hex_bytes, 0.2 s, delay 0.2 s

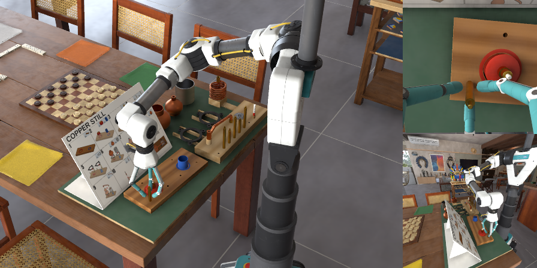R -177 1422 1437, 2 100 0, 90 -2 44, 24, tips 0 -18 199, 16 9 199, -16 9 200. Base. Camera 1496, 0 63 78, 100 0 0

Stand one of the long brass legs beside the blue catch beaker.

83A8BD5F6800800800DCF800800800800800800800800800800800800
